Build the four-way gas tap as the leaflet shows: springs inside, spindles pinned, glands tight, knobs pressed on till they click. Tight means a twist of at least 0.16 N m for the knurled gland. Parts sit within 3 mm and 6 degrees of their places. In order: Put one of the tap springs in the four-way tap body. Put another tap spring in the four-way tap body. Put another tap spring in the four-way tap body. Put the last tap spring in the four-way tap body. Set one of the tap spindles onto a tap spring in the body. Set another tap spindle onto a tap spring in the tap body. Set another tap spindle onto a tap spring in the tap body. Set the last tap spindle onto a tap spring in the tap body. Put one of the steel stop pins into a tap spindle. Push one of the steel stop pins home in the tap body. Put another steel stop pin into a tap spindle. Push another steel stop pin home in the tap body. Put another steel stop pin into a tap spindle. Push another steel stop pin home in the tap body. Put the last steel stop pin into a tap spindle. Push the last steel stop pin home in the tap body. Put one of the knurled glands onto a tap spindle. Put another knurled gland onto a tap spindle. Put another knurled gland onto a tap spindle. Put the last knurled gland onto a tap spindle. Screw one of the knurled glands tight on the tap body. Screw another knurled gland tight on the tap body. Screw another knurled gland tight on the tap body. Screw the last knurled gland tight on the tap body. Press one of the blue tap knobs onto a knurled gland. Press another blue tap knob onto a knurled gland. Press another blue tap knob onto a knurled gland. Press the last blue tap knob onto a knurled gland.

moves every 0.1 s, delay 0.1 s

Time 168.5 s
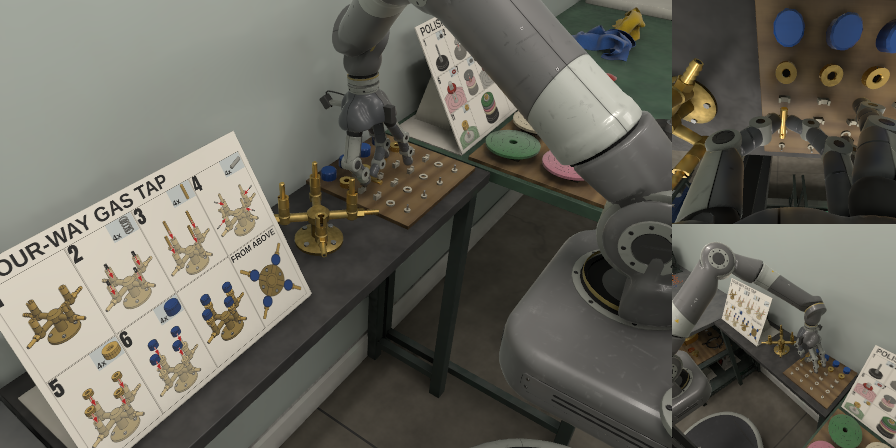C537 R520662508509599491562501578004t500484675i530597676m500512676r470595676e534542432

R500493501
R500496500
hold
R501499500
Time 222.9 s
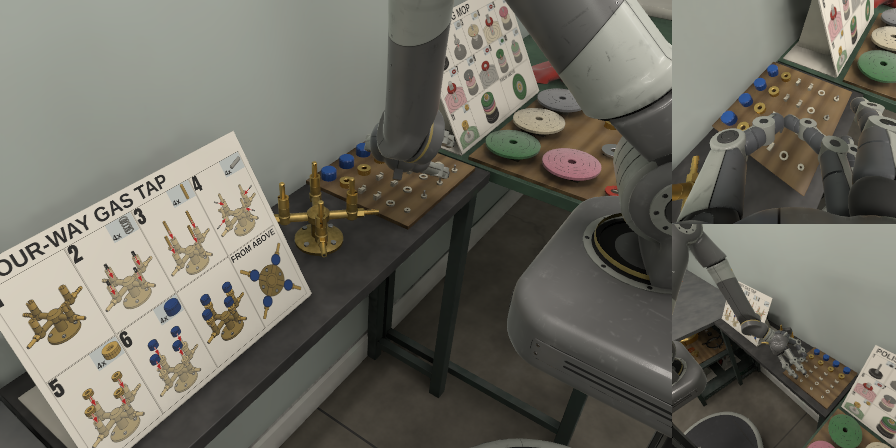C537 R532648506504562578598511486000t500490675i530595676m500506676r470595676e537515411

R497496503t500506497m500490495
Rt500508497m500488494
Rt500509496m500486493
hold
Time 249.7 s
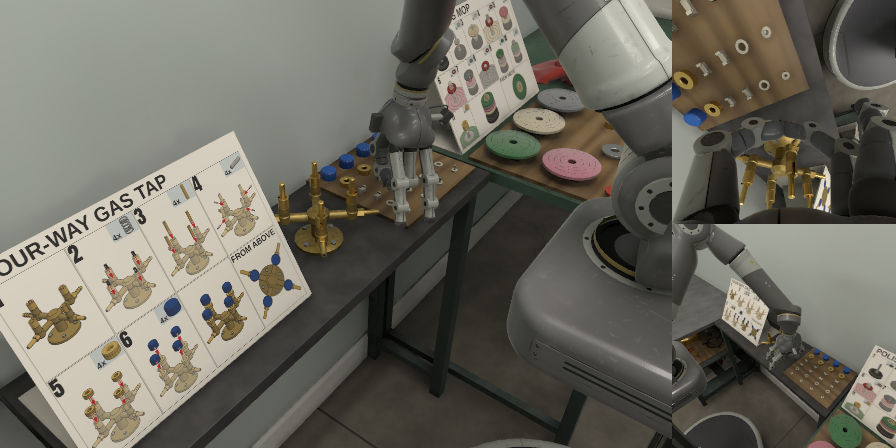C537 R527657486483598496535502406000t500488657i530600674m500507659r470601674e543515423

R487493482497512505500
R487496483497511504500
R487501486498510503500
R488505489498507503500
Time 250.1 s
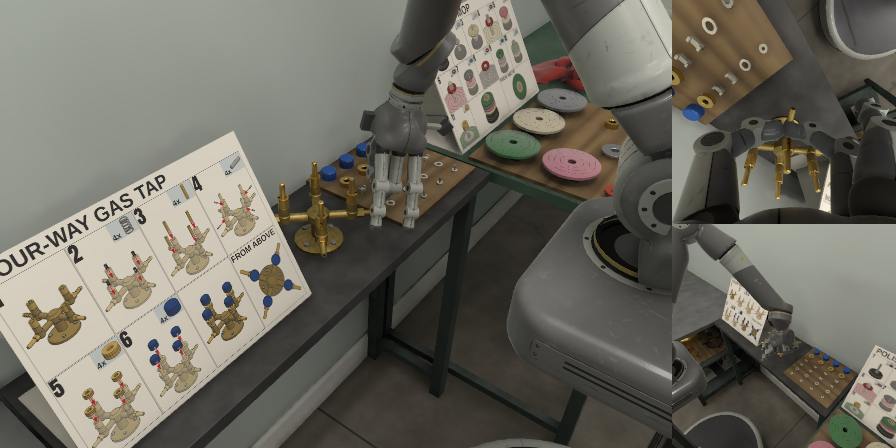C537 R521655479476597496517500402000t500488657i530600674m500507659r470601674e545512419

R491506492499505502500
R495504495499503501500
R497502497500501501500
hold
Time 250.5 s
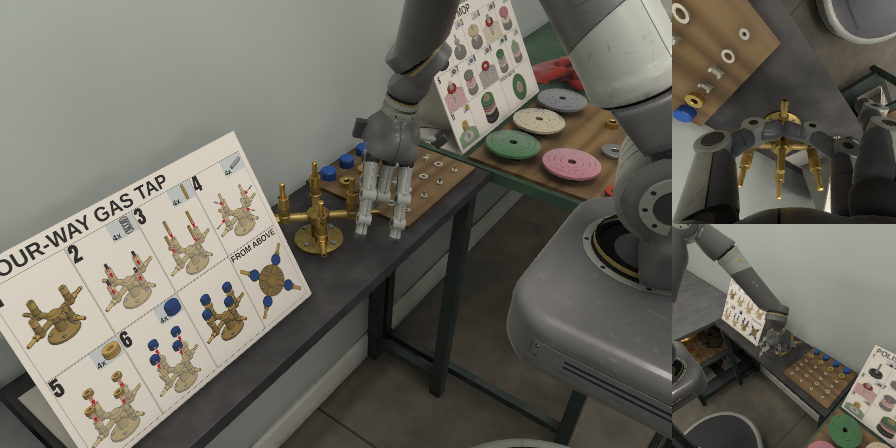C537 R518657476474596496512500401000t500488657i530600674m500507659r470601674e545512419

hold
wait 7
R500500499
hold
R499499500
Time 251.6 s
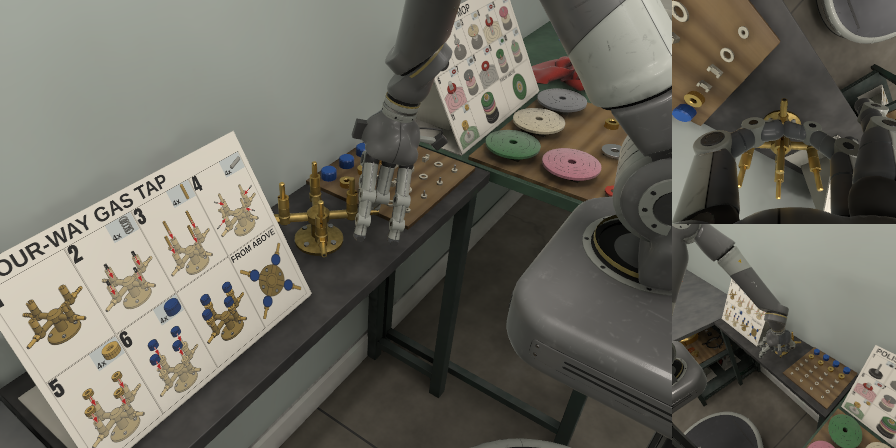C537 R518657476474596496512500401000t500488657i530600674m500507659r470601674e545512419

R498499500
R497500500
R497500499
hold
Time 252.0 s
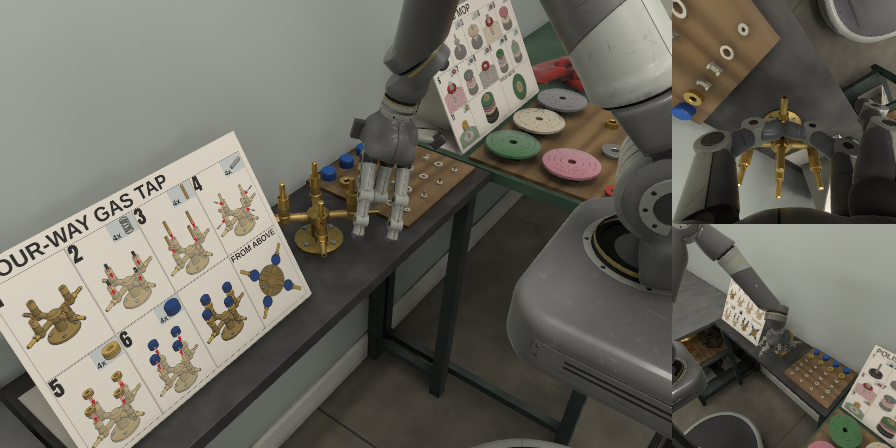C537 R517657476474596496512500401000t500488657i530600674m500507659r470601674e544512419

R499500500
R499500500
hold
hold
hold
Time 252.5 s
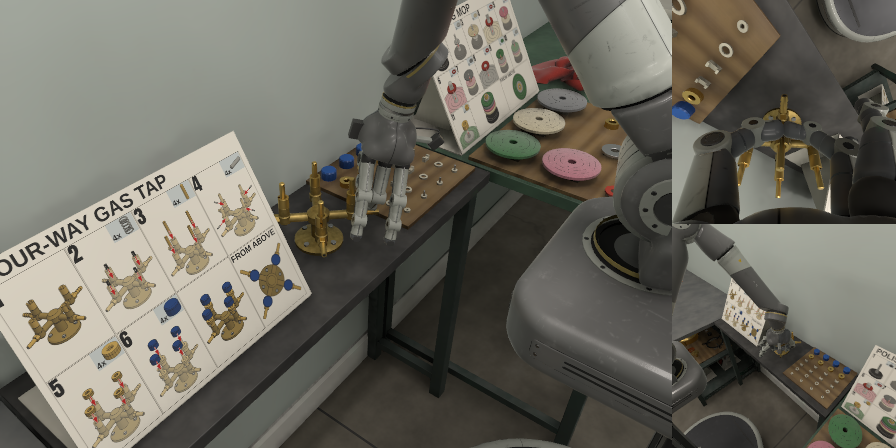C537 R516657476474596496512500401000t500488657i530600674m500507659r470601674e544512419

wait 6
R499500500
hold
R499500500
R499499500
R498499500
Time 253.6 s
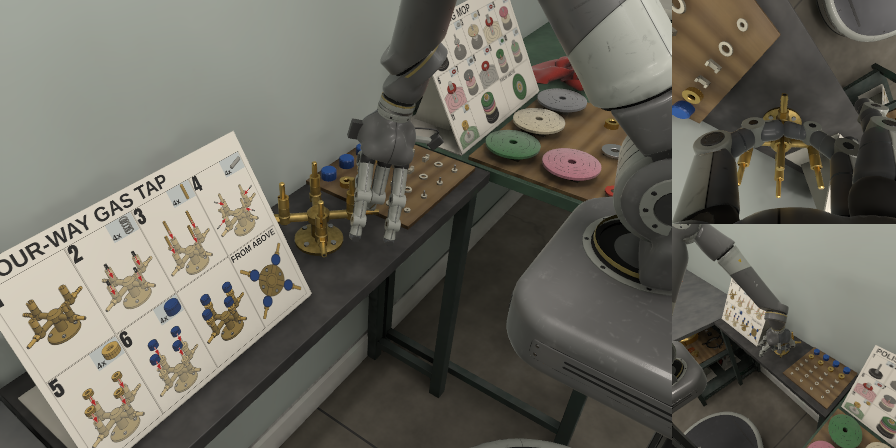C537 R516657476474596496512500401000t500488657i530600674m500507659r470601674e544512418

hold
R499500500
R499500500
R499500500
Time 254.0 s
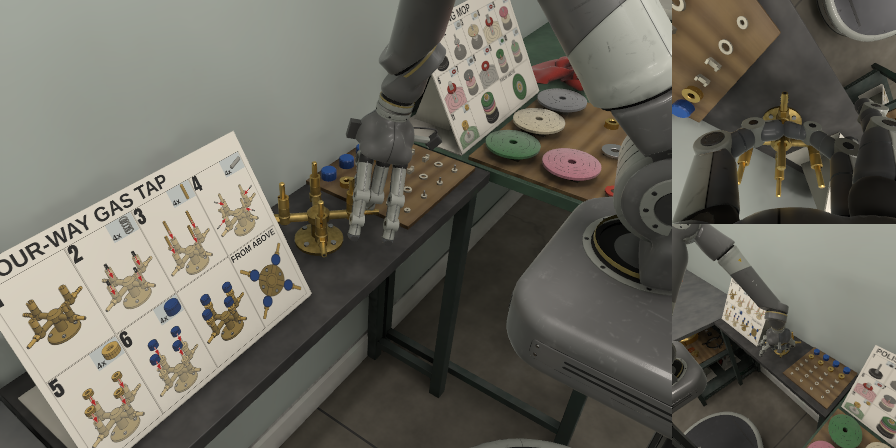C537 R515657476474596496512500401000t500488657i530600674m500507660r470601674e544512418

R498500500
hold
R498500500
R500500500
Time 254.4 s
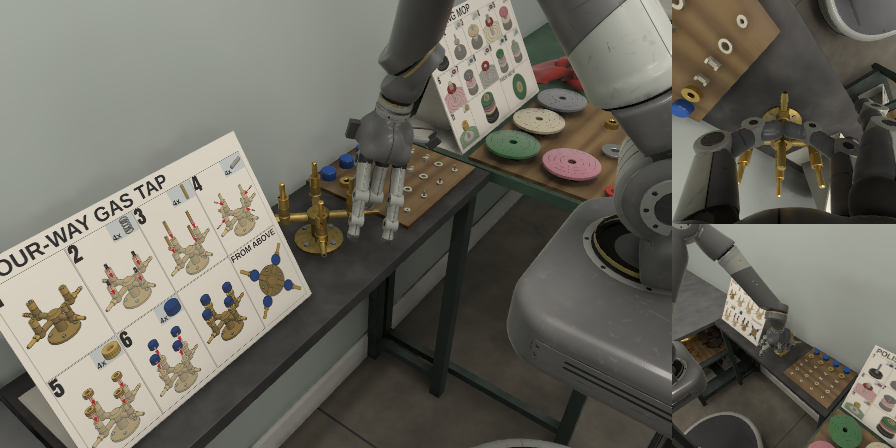C537 R515657476474596496512500401000t500488657i530600674m500507659r470601674e544513418

hold
hold
hold
hold
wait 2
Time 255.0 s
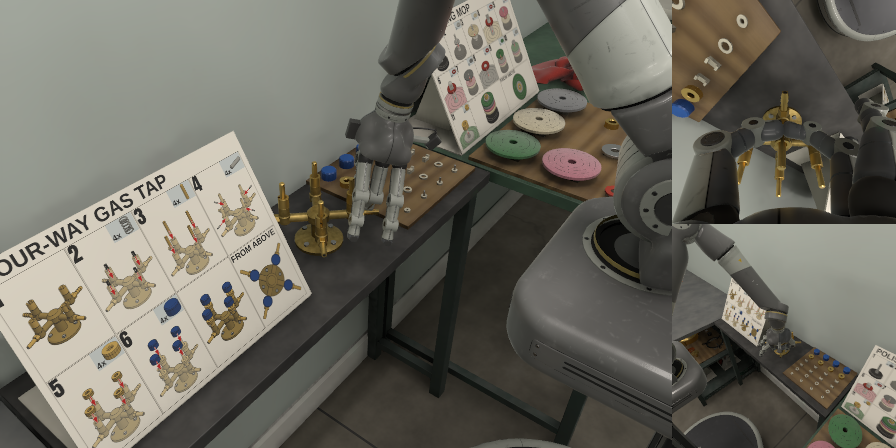C537 R515657476474596496512500401000t500488657i530600674m500507659r470601674e544513418

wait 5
R499500500
hold
hold
R498500500
hold
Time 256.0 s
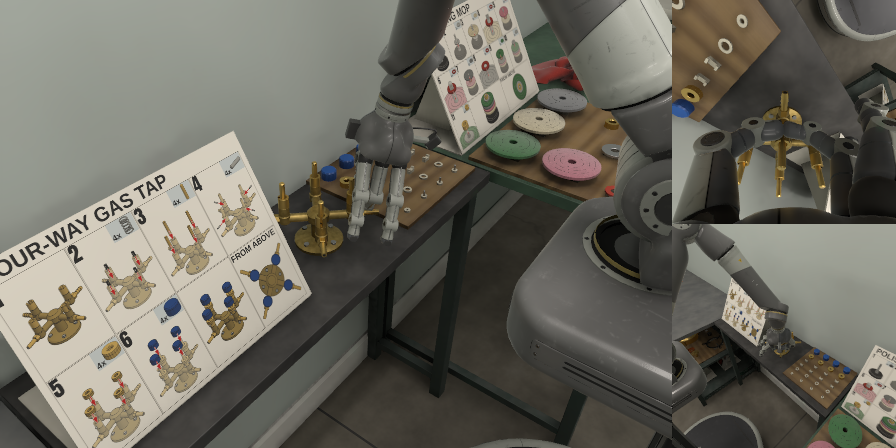C537 R515657476474596496512500401000t500488657i530600674m500507659r470601674e544513418

R497500499
hold
hold
R497500499
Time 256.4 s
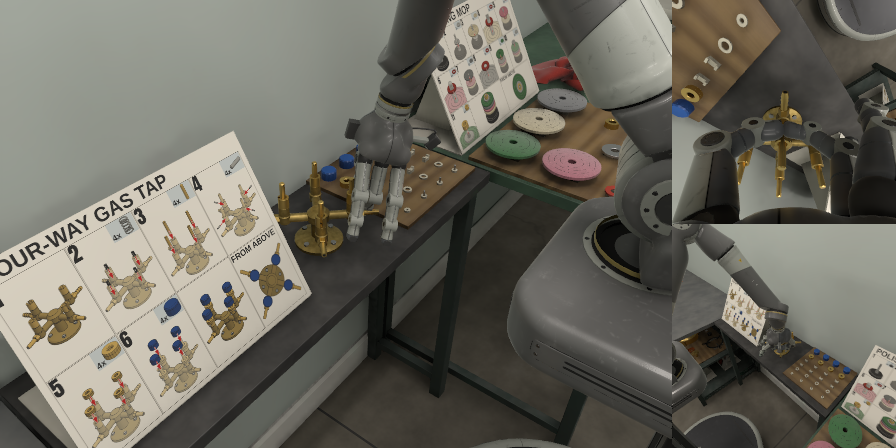C537 R515657476474596496512500401000t500488657i530600674m500507659r470601674e544513418

R496500499
hold
R500500500
R500500500500500500500
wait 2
